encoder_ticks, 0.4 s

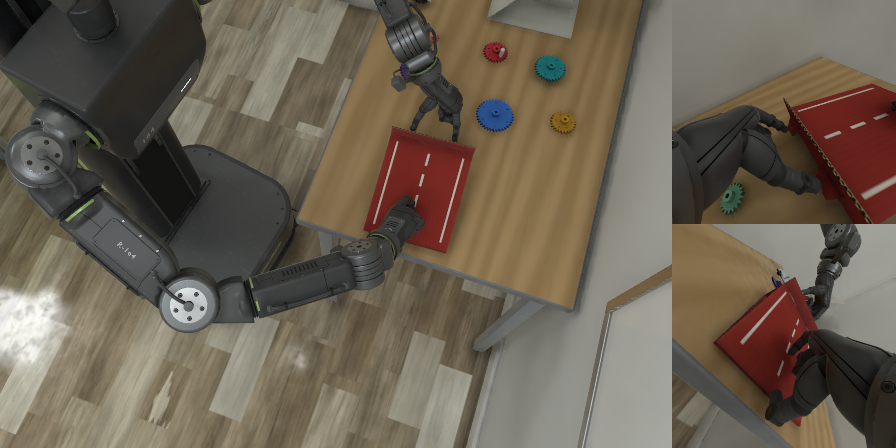R joints 61 16 -73 67 103 -43 -77, 580 75 19, 29 31 -90, -17 95 27, 35, tips 12 10 91, 13 79 94, 5 37 62, -9 33 56, -18 33 50. L joints 65 70 -80 109 53 -44 69, 543 280 61, 7 -34 -94, -98 -19 0, 52, tips 25 8 103, 20 -78 107, 5 -37 62, -8 -34 55, -18 -33 50. Torso joints 629. Base. Camera 681 -347 1160, -19 30 -94, 87 49 -2
2742,2230,1221,2807,3220,1554,1177,35,12,10,91,13,79,94,5,37,62,-9,33,56,-18,33,50,2788,2849,1143,3291,2655,1543,2836,52,25,8,103,20,-78,107,5,-37,62,-8,-34,55,-18,-33,50,629,0,0,2048

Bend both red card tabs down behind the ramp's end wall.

2833,2296,1215,2899,3237,1513,1271,32,12,10,91,13,70,92,6,36,63,-9,33,56,-18,33,50,2873,2892,1187,3321,2786,1455,2756,60,14,10,103,14,-88,104,5,-37,62,-8,-33,56,-18,-33,50,630,0,0,2048
